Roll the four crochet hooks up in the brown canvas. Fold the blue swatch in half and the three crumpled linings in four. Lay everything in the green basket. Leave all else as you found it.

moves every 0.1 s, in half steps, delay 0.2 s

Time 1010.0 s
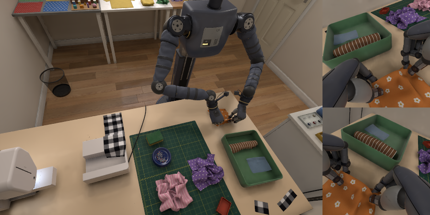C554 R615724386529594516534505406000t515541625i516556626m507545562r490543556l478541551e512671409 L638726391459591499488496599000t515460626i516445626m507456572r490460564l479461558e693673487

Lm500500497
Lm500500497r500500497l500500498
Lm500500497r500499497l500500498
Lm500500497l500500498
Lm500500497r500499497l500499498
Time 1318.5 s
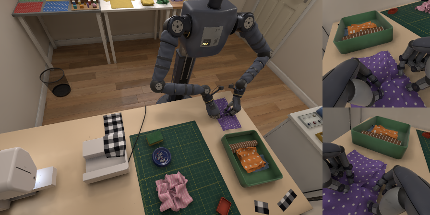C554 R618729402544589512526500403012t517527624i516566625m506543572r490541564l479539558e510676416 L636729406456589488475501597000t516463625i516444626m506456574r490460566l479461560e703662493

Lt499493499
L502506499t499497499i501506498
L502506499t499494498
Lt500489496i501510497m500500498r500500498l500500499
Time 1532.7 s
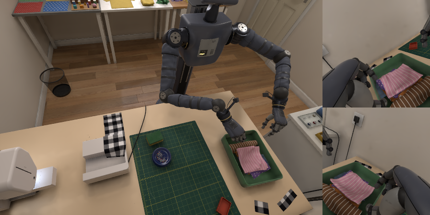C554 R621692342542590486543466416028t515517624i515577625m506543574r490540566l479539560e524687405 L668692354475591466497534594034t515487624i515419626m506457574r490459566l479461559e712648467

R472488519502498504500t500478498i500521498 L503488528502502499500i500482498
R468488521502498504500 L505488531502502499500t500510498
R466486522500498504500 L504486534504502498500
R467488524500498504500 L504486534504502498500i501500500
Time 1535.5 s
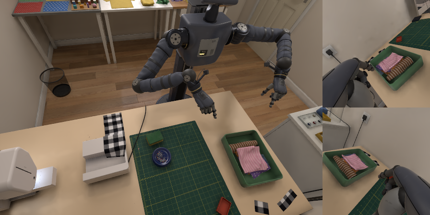C554 R578675371528596490556475421072t515488623i515605624m506543574r490540566l479539560e484676414 L675675397481595477509526596071t515512623i516395624m506457574r490459566l479461559e719633505

hold
hold
hold
hold
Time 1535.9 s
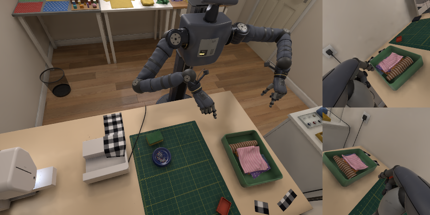C554 R578675371528596490556476421072t515488623i515605624m506543574r490540566l479539560e484676414 L675675397481595477510525596071t515512623i516395624m506457574r490459566l479461559e719633505

hold
hold
hold
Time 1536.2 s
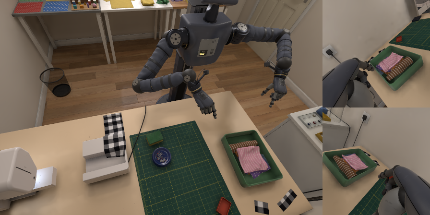C554 R578675371528596490556476421072t515488623i515605624m506543574r490540566l479539560e484676414 L675675397481595477509525596071t515512623i516395624m506457574r490459566l479461559e719633505

hold
hold
hold
hold
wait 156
done
